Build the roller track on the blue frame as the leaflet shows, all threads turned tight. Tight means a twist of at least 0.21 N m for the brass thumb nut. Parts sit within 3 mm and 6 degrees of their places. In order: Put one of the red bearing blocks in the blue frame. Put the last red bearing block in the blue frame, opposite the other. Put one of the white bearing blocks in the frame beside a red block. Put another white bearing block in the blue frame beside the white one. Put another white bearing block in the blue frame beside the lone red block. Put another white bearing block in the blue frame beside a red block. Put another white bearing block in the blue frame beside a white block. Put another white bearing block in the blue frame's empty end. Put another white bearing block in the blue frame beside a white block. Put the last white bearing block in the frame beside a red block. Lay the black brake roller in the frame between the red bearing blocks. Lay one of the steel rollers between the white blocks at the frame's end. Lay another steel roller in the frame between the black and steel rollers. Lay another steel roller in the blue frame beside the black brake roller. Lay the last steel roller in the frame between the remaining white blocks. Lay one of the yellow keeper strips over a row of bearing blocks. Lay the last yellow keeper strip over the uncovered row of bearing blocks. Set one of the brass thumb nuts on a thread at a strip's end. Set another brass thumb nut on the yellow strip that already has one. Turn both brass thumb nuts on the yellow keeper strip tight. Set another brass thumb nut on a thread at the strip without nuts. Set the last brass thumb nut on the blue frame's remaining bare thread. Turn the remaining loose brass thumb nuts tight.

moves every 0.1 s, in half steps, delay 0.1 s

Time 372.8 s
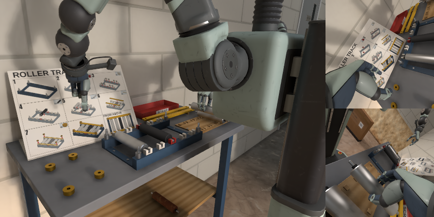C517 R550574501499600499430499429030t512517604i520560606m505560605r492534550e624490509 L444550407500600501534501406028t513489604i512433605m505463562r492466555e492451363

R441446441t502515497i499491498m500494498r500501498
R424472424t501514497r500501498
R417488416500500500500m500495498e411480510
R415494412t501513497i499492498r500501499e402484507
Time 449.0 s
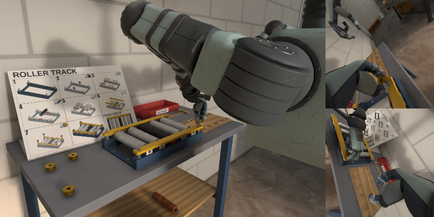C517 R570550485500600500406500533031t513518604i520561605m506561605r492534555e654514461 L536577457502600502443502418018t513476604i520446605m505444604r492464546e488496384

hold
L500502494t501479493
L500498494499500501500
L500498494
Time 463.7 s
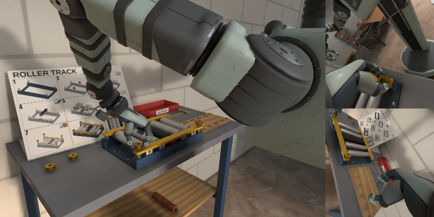C517 R570550485500600500406500534031t513518604i520561605m506561605r492534555e654514461 L482579403501600501401501486019t513476604i519446605m505444605r492464546e469485349

L501502499499606499500
L501500496499568499500t501479492
L501500496
hold
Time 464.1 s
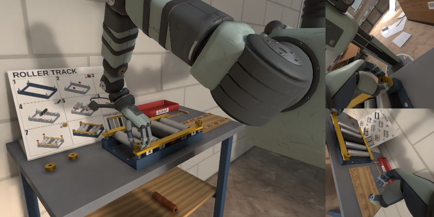C517 R570550485500600500406500534031t513518604i520561605m506561605r492534555e654514461 L482579403502600499415502553018t514477604i520446605m506445605r492464546e484482372

Lt500478492m499511496
R499498496500498500500t500498500i500502500m500502500 L501500496500502500500t500482495i499507498m499509497
R496502493500490500500t500494500i500506500m500506500 Lt500494499i500502500m500503499
R490506487500480500500t500493500i500507500m500507500 L501500496500502500500t501500500i500499500m501500500e510500510
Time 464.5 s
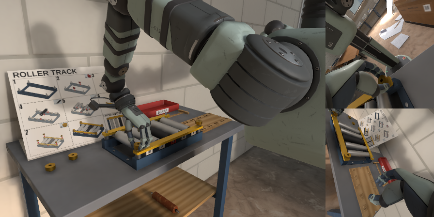C517 R570550485500600500406500533031t513517604i520561605m506561605r492534555e654514461 L482579403502600500416502554018t513477604i520446605m505444605r492464546e484482372

R479510476500460500500 L501502496500498500500t501500500m501499500
R468516467500440500500i500503500 L501502496500484500500t500500499i500499500m500499500
R459522459500422500500 L501502496501446501500t500500499i500499500m500499500
R454524453500410500500 L501500496500408503500t500502500i500497500m500497500
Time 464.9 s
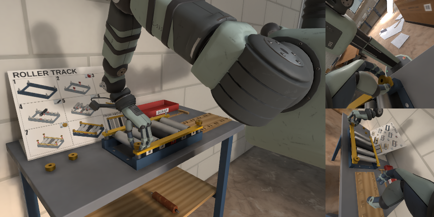C517 R566552481500600500400500506045t513511604i520568605m506568605r492534555e652511463 L483579403501600500414501551022t514479605i520445605m506443605r492464546e484481372

R451524450501406501500 L500498497500388503500t500506500i500493500m500493500r500501502
R451524450500406503500 L500498497500384503500t500510500i500489500m500490500r500502505
R452526452499408501500 L501498499500384500500t499510500i500490501m499491500r500502506
R452528454499408501500 L503498500500384500500t499506500r500502505
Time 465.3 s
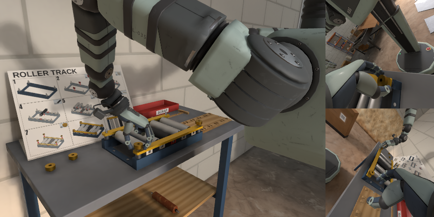C517 R555558471500600500418500443045t513511604i520568605m506568605r492534555e638498469 L482579403499600500402499479034t513485604i520438605m506437605r492465548e470482350

R452528454500406500500 L501498499500382500500i500497500r500500504
R452526454500406500500e346462503 L501498499500384500500m500499500r500500503
R452528454501404501500e337470486 L501498499501384501500e498504452
R455532457500402503500e333468462 L500498500500386503500
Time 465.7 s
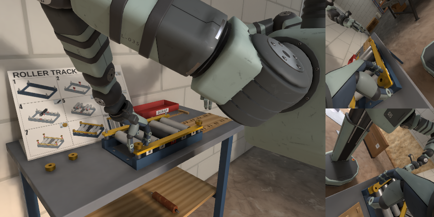C517 R545564462501600500473500404045t513511604i520568605m506568605r492534555e609487472 L483579403500600499451500413046t513491604i520432605m505432605r492466554e466484330

R469538469499412501500e350468445 L499500499499398501500t500499500
R483542480500428500500e375478438 L499498499501412501500
R492542489500438500500e394488438 L501498499500418503500
R497532494500448503500e416490440 L503498500499422501500
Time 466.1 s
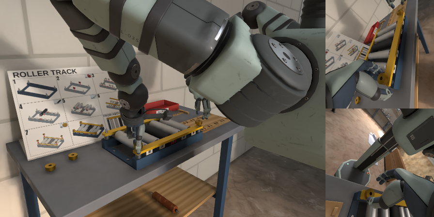C517 R537573455500600500541499409045t513511604i520568605m506568605r492534555e573480459 L482579402500600500530500405046t513490604i520432605m505431605r492466555e470478338

R501520499500458503500e434490444 L501498501499426501500
R503514500501462501500e442494444 L501498501501428501500
R501508499500460500500e444496440 L503498500501424501500
R501502499500458500500e444498435 L501500499499418501500
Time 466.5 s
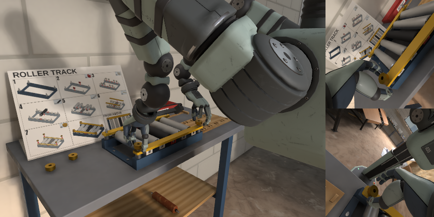C517 R536578454500600500565500424045t513511604i520568605m506568605r492534555e564478450 L482579403500600500570500428045t513490604i520432605m505431605r492466555e481471356

R501498499500460500500 L499498499499414501500
R501498499500474500500 L500498500501402501500
L500498500501390501500e542528557
L501500501500384503500
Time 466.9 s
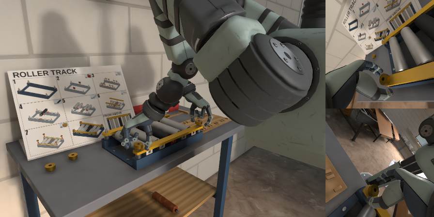C517 R536578454501600500583499444045t513511604i520568605m506568605r492534555e554478438 L482579403500600500599500483045t513490604i520432605m505431605r492466555e498471375

R501500499 L503500500499382501500
L501498499500384500500
L501498496500384500500
L501500496500384500500e490542521
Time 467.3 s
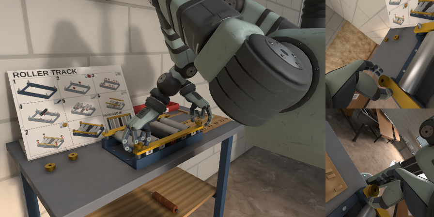C517 R536578454500600500583499444045t513511604i520568605m506568605r492534555e554478438 L482579403500600500571500571045t513490604i520432605m505431605r492466555e500481384

L503500497500384500500e491536517
L501498499500384500500e479532507
L503498497500384500500
L501500496500384500500e437530473
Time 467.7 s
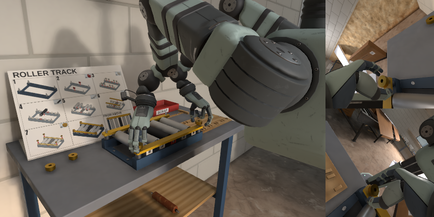C517 R536578454500600500583500444045t513511604i520568605m506568605r492534555e554478438 L482579403500600500504500600045t513490604i520432605m505431605r492466555e497486386

L501502496500386500500
L501500496500386500500
L501498496500392500500
L500498497500430500500
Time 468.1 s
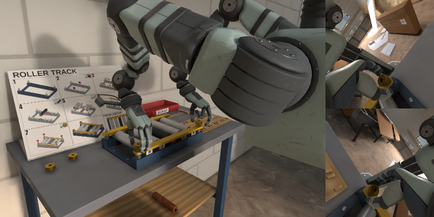C517 R536578454500600499583499444045t513511604i520568605m506568605r492534555e554478438 L483579403500600501428500569045t513490604i520432605m505431605r492466555e479493374

hold
L506498500
hold
hold
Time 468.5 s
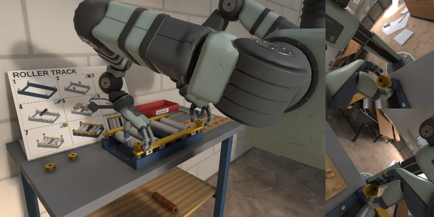C517 R536578454500600500583499444045t513511604i520568605m506568605r492534555e554478438 L482579403500600500410500544045t513490604i520432605m505431605r492466555e471497364

hold
R499502504500502500500t500504500i500497500m500496500 L504498501500502500500t500496500i500504500m500504500
R498504513t500508500i500493500m500493500e493514507 L508498503500504500500t500493500i500507500m500507500
R500502511500504500500t500511500i500490500m500490500e494514506 L508498503500504500500t500490500i500510500m500510500
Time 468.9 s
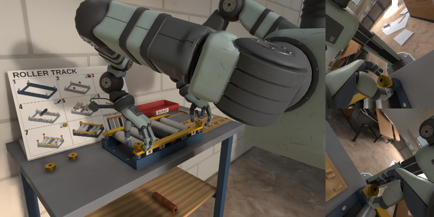C517 R536578455500600499582499443042t513512604i520567605m506567605r492534555e554479439 L483579403500600500411500545042t513488604i520433605m505433605r492466555e471497365

R501500504501506501500t500511500i500489500m500489500e497508506 L504498501500504500500t500489500i500511500m500511500
Rt500502500i500498500m500498500e500506506 L501498499500504500500t500495500i500505500m500502500
R501498499500506500500t501513497i499493498m499493497r500500499 L503498497500506500500t501491498i499504499m500504498r500500499
R501500499500510500500t503525491i498488496m499487494r500500498 L503500497500512500500t502479493i499509497m500509496r500500498
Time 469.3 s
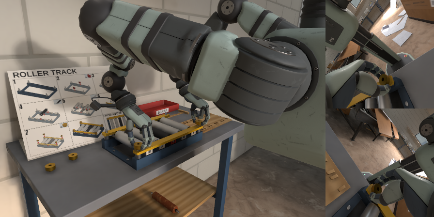C517 R536579456500600500581500441025t513521604i520558605m506559606r492534555e554479439 L483579404500600500412500548025t513480605i520443605m505442605r492466555e472496367

R501500499499522501500t504534484i498482494m499482492 L503498497500524500500t504466485i498516494m499516493
R503498497499560501500r500500497 L504498499500560500500t504467484i498516494m499514494r500500498
R503498497500600500500t503532484i498482494m499481492 L504498499500598500500t504466484i498518494m499516494r500500498
R504500499500618500500t501529487i497484495m499482493r500500498e605506595 L506498500499618501500m500516493r500500498
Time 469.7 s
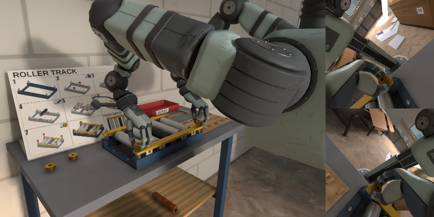C517 R536579456500600500566500425019t514525603i520555605m505557605r492534553e559479446 L483579404501600501425500566019t513476604i520445604m504445604r492466553e478493373

R503498497500622500500t502530485i497484494r500500498 L506496497500622500500t502467484i498519493r500500498
R500498494500622500500r500500498 L501498496501624499500t501468485r500500498
R499500496500622500500t503527488i497485495m501483493r500500498 L500498494501624499500t500470486i497517494m500514494r500500498
R499498496501622499500t502525490i497487496m501485494r500501498 L499498496500624500500t500472488i497515495m500513495r500500498e555458502
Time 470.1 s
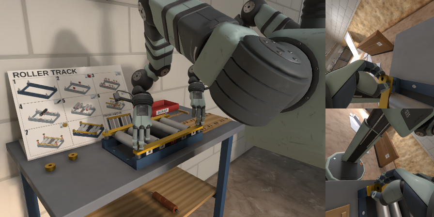C517 R536579456500600500474500403018t513525604i521554605m504556605r492534550e589479465 L483579404501600500513500599018t515476604i521445605m505445604r492466550e503482387

R499498496501622499500t501524490i498488496m501486494 L500498497500622500500t500474489i497513495m500512495r500499498e524466490
R497500497501622499500t501522491i498489496m500487494 L500498497501622499500t499476491i497513496m499512495
R496500499501622499500t500521492i499490497m499488495r500501499 L499498499501620499500t500478492i497512496m499511495
R499498499501618499500t500520493i498492497m499489496e517490494 L500498497501616499500t500479493m499511496r500499499
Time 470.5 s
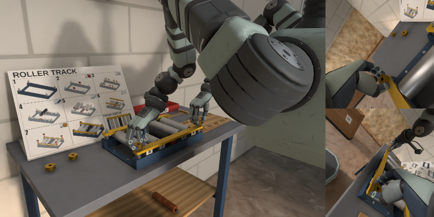C517 R536579456500600500409500460019t513524604i520554605m506556605r492535548e605477467 L483579404500600499585500552019t513477604i520445605m505445605r492465548e508473383

R500498500503610500500t501523491i498490497m499488495 L500500497501610499500i498511497
R500500503501596501500t502524491m500487495r499501499 L501500499501596499500t501478492
R500498503501582501500t502525490i498488496m500486494 L503498497501580499500t501477491i499512496m500511495e464484463
R500498503501574499500t502527489i498487496m499485494 L503500497501572499500t501476491
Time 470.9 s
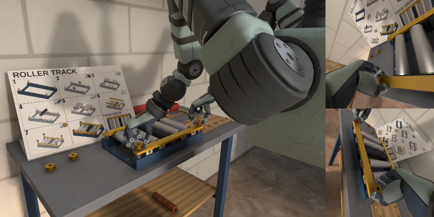C517 R536579456500600500403500526019t513524604i520555605m505557605r492536547e600474464 L483579404500600499599500487019t513477604i520444605m505445605r492464547e507468378

R501498501501570499500m499485494 L501500499501570499500t501475490i498513495m499512494e447490451
R503498503501570499500t501527489 L504498499501570499500t501474489i498514495m499513494
R503498503501570499500 L504498499500570500500t502473488m499514494
R503498503501572499500t500526490i498488496m500486495e410500417 L504500499500570497500t502471488i498515495m500515494
